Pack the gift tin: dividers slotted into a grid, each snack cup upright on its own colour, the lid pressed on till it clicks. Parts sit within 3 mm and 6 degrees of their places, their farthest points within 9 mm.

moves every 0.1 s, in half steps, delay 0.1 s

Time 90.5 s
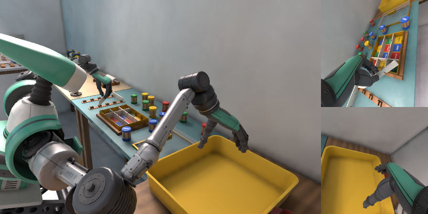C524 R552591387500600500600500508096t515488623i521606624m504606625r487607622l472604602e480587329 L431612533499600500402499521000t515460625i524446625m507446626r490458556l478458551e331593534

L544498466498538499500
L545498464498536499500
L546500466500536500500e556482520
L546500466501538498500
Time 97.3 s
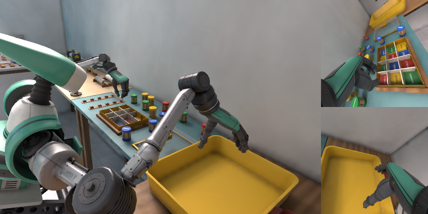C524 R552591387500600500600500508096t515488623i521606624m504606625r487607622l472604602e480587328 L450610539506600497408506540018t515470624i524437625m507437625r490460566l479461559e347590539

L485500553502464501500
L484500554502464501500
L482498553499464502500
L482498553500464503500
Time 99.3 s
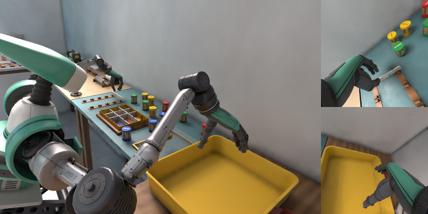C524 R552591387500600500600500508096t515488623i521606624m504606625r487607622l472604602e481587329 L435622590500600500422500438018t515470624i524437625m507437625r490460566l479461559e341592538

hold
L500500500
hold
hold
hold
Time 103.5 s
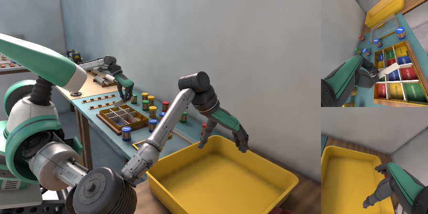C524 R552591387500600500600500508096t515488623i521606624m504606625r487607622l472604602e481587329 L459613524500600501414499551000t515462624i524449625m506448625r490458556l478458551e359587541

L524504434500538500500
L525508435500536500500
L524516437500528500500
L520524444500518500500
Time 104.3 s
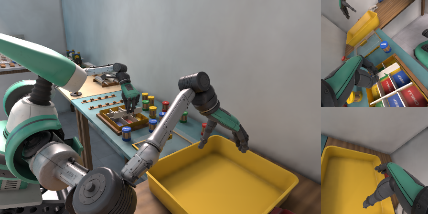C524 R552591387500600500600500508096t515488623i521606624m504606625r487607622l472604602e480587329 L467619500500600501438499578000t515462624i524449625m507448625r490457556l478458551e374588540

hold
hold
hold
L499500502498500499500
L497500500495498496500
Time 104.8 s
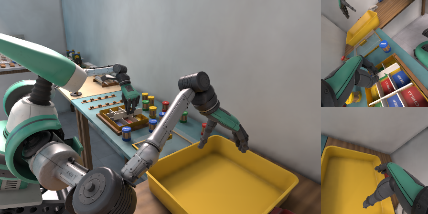C524 R552591387500600500600500508096t515488623i521606624m504606625r487607622l472604602e480587329 L467620500500600500437500578000t515462624i524449625m507448625r490457556l478458551e374588540

L497502500494496495500
L499504502492494494500
L498504499492494494500
L498502499
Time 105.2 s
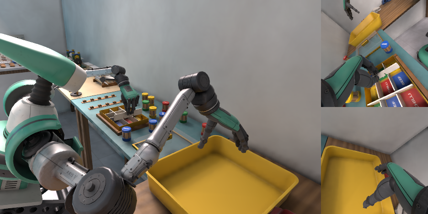C524 R552591387500600500600500508096t515488623i521606624m504606625r487607622l472604602e480587329 L467621500505600495435507575000t515462624i524449625m507448625r490457556l478458551e371590541

L500506500e492496501
L500512500500500497500
L500516500
L500516500500500500500
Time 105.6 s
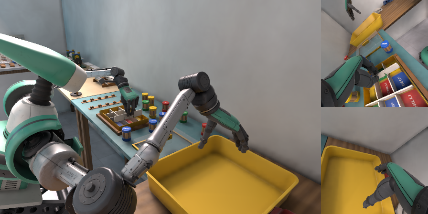C524 R552591387500600500600500508096t515488623i521606624m504606625r487607622l472604602e480587329 L467623500506600494435509575000t515462624i524449625m507448625r490457556l478458551e369591541

L498510499
hold
hold
hold
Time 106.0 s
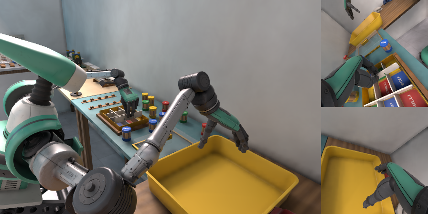C524 R552591387500600500600500508096t515488623i521606624m504606625r487607622l472604602e480587329 L467624500506600494434508575000t515462624i524449625m507448625r490457556l478458551e369591541

hold
L499508502
L499516502
L498524499
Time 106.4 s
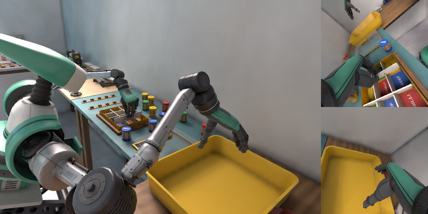C524 R552591387500600500600500508096t515488623i521606624m504606625r487607622l472604602e481587329 L467626500506600494434508575000t515462624i524449625m507448625r490457556l478458551e369592541

L500526500
L500524500
L500516500
L500508500
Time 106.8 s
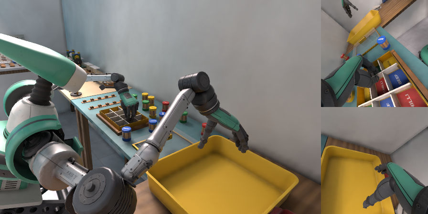C524 R552591387500600500600500508096t515488623i521606624m504606625r487607622l472604602e481587329 L467630500506600494434508575000t515462624i524449625m507448625r490457556l478458551e369593541

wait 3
Lt502489496i499505498
hold
hold
Lt501494498i499503499m499503498
Lt499500500i499500500m500501500
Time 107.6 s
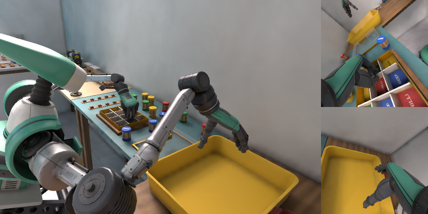C524 R551591387500600500600500508096t515488623i521606624m504606625r487607622l472604602e481587329 L467630500506600494434508575000t515462624i524448626m506447625r490457556l478458551e369593542

Lt500501500i500499500m500499500
Lt500502500i500498500m500498500
Lt500502500i500498500m500497500
Lt500503500i500497500m500497500
Lt500503500i500496500m500496500r500500501
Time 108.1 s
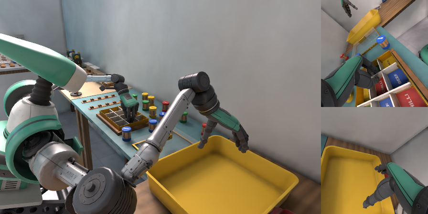C524 R552591387500600500600500508096t515488623i521606624m504606625r487607622l472604602e481587329 L467631500506600494434508575005t515465624i524446625m507445625r490457556l478458551e369594542

Lt500501500i500495500m500496500r500501502l500501504
Lr500502506l500501503
Lr500501504l501502506
L500492500r500503504
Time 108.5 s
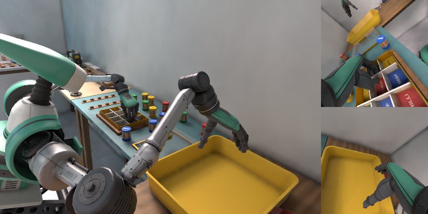C524 R552591387500600500600500508096t515488623i521606624m504606625r487607622l472604602e481587329 L467631500506600494434508575010t515466624i524441625m507441625r490459560l478459554e369594542

L500480500r500502504l500500503
L498460499t500505500i500494500m500495500l500500502
L498438499t500511500i500489500m500489500
L500428510t500515500i500484500m500484500r500499501e507474498
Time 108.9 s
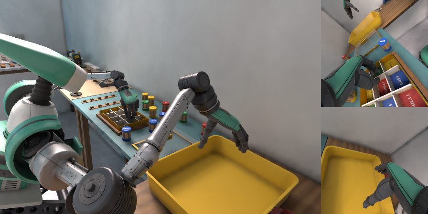C524 R552591387500600500600500508096t515488623i521606624m504606625r487607622l472604602e481587329 L467622500506600494434508575019t515470624i524436625m507436625r490461564l478461559e369591541

L500432528t500517500i500483500m500483500r500499501l501500501e503472497
L500450557502494501500r500499501
L498468584500484503500r500500501
L496486603500478503500
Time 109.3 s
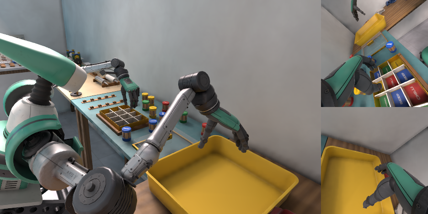C524 R552591387500600500600500508096t515488623i521606624m504606625r487607622l472604602e480586329 L467612509506600495432508573051t515486624i524420625m507420625r490460565l479461559e370587541

L496494608502478504500
L496498608503478505500
L497498607505478504500e498492499
L497500607503476503500e506490499
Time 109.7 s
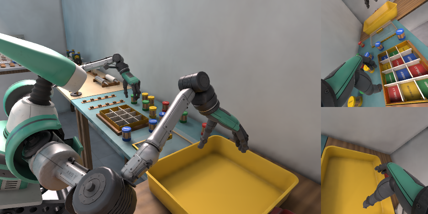C524 R552591387500600500600500508096t515488623i521606624m504606625r487607622l472604602e480587329 L466610533503600496421505560053t515487624i524419625m507419625r491460566l479461560e368588541

L497498607503476503500e511494499
L497500607503478503500e520494498
L496502606505478504500e525492498
L497506598505480504500e534494497
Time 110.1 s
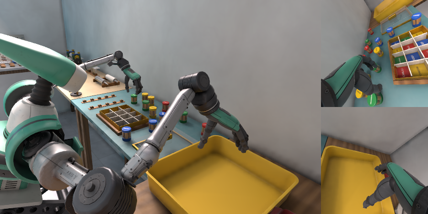C524 R552591387500600500600500508096t515488623i521606624m504606625r487607622l472604602e481587329 L466611559501600499410502544053t515487624i524419625m507419625r491460566l479461560e372586541

L497516588503484503500e537498497
L500520565502490501500
L501526537
L501518514
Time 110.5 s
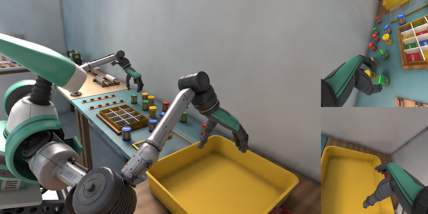C524 R552591387500600500600500508096t515488623i521606624m504606625r487607622l472604602e480587329 L465615574500600499407500537053t515487624i524419625m507419625r491460566l479461560e378586540

L499508504
hold
hold
hold
hold
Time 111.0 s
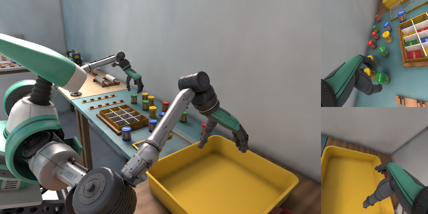C524 R552591387500600500600500508096t515488623i521606624m504606625r487607622l472604602e480587329 L465616575500600500407500537053t515487624i524419625m507419625r491460566l479461560e378587540

L500508500
L500516500
L502528501
L503536500t500495500i500503500m500503500
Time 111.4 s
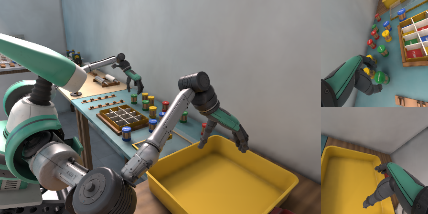C524 R552591387500600500600500508096t515488623i521606624m504606625r487607622l472604602e480587329 L466620575500600500407500537053t515487624i524419625m507419625r491460566l479461560e378588540

L501532498t500493500i500505500m500505500
L500520500i500505500
Lt500495500i500505500m500505500
Lt500496500i500505500m500505500
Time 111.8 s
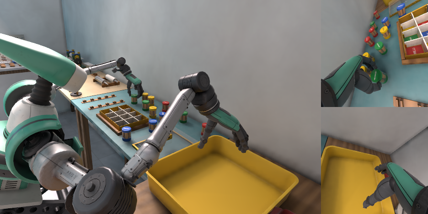C524 R552591387500600500600500508096t515488623i521606624m504606625r487607622l472604602e480587329 L466625575500600500407500537042t515481624i524424625m507424625r491460566l479461560e377590540

Lt500496500i500505500m500505500
L498500499t500501500i500501500m500505500
Lt501496499i499502499m500501499
Lt501491498i499503499m499502499r500499498l500500498
L500498500t501493499m500500499r500500497
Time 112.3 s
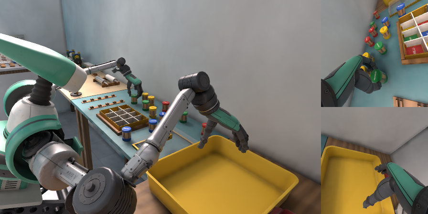C524 R552591387500600500600500508096t515488623i521606624m504606625r487607622l472604602e480587329 L466625575500600500407500537038t515480624i524427625m507428625r491460566l479461560e377590540

L500488500t500493499m500502500l500500497
L500474500r500500497
L500450497t500493499i500504499m500503499r500500497l500500498
L496430492l500500498
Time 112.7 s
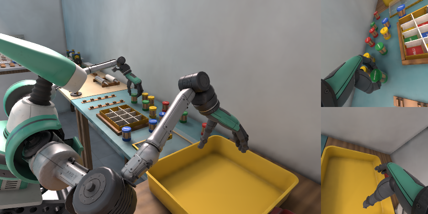C524 R552591387500600500600500508096t515488623i521606624m504606625r487607622l472604602e480587329 L466622575500600500407500537037t515479624i524427625m507427625r491460562l479460557e377590540

L483424473500498500500r499500497l500499498e477468499
L471432450500496500500i499504500m500503499l500499498
L459454430500492500500t501492499r500499498l500499498
L452476416500488500500t501491498i499505499m500504499r500499498l500499498
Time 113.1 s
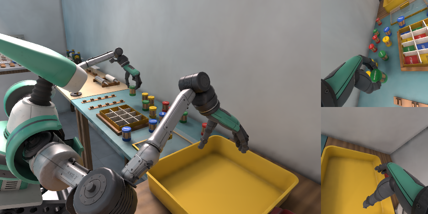C524 R552592387500600500600500508096t515488623i521606624m504606625r487607622l472604602e481587329 L463608569500600500406500535037t515479624i524427625m506427625r490460559l478460554e372584540

L447490410500486500500t501490498l500499498
L449498408498484499500r500499499l500499498
L449500408498484499500r500499499
L449500408497486500500e432510488
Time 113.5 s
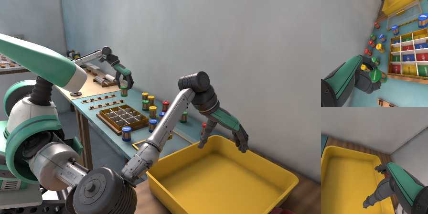C524 R552591387500600500600500508096t515488623i521606624m504606625r487607622l472604602e481587329 L452604550500600501403500525036t515478624i524427625m506427625r490459557l478458552e353587540

L449500408499486502500e439508486
L450502410499486502500t500491498r499499499e446510481
L454506418497490500500e453512485
L462512433497492500500
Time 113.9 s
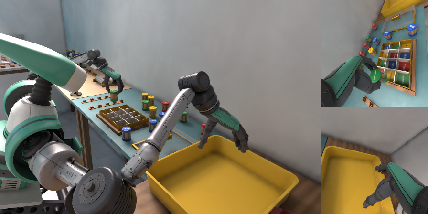C524 R551591387500600500600500508096t515488623i521606624m504606625r487607622l472604602e480587329 L440605530500600501401500515036t515478624i524427625m506427625r490458556l478458551e339589537

L474514456
L486514476
L495508491
hold
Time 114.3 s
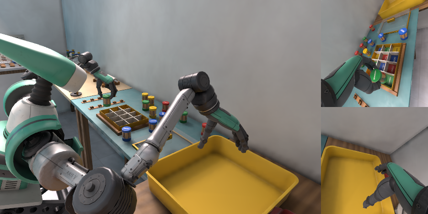C524 R551591387500600500600500508096t515488623i521606624m504606625r487607622l472604602e481587329 L434607520500600500401500511036t514478624i524427625m506427625r489458556l478458551e333591535

L500500500
hold
hold
L498508499
L497522500
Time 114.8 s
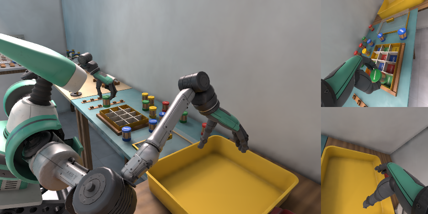C524 R552591387500600500600500508096t515488623i521606624m504606625r487607622l472604602e481587329 L434608519500600500401500511036t514478624i524427625m506427625r489458556l478458551e333591535

L497542500
L499556502
L500554500
L498542499
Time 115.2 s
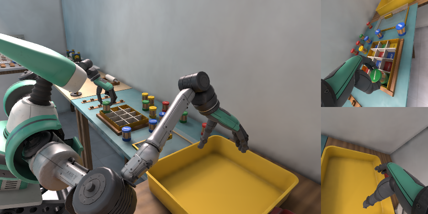C524 R552591387500600500600500508096t515488623i521606624m504606625r487607622l472604602e481587329 L434619520500600499401500511036t514478624i524427625m506427625r489458556l478458551e329594533

L498530499
L500518500
L500508500
hold
